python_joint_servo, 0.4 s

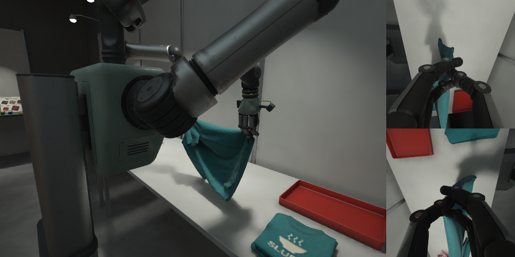R joints 139 35 -123 117 -68 24 -13, 508 -180 357, 18 1 -98, -98 -1 -18, 0, tips 0 -4 143, 23 -8 141, 0 11 150, -23 -7 142. L joints 145 40 -125 113 -73 28 -23, 513 232 400, 18 0 -98, 98 0 18, 0, tips 0 2 142, 23 11 141, 0 -12 150, -23 6 142. Torso joints 778. Base. Camera -147 -566 533, 65 73 -22, 75 -66 1
right.servo_j([2.428, 0.613, -2.139, 2.037, -1.188, 0.413, -0.230])
right.gripper.move(0.000)
right.move_thumb(0.000, -0.004, 0.143)
right.move_index(0.023, -0.008, 0.141)
right.move_middle(0.000, 0.011, 0.150)
right.move_ring(-0.023, -0.007, 0.142)
left.servo_j([2.535, 0.700, -2.185, 1.976, -1.280, 0.495, -0.400])
left.gripper.move(0.000)
left.move_thumb(0.000, 0.002, 0.142)
left.move_index(0.023, 0.011, 0.141)
left.move_middle(0.000, -0.012, 0.150)
left.move_ring(-0.023, 0.006, 0.142)
torso.move(0.778)
base.move(0.000, 0.000, 0.000)

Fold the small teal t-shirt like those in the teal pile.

right.servo_j([2.463, 0.565, -2.138, 1.879, -1.232, 0.485, -0.345])
right.move_thumb(0.000, 0.011, 0.134)
right.move_middle(0.000, -0.010, 0.141)
right.move_ring(-0.023, -0.008, 0.141)
left.servo_j([2.496, 0.667, -2.193, 1.894, -1.257, 0.455, -0.440])
left.move_thumb(0.000, -0.010, 0.134)
left.move_index(0.023, 0.011, 0.142)
left.move_middle(0.000, 0.008, 0.141)
torso.move(0.779)
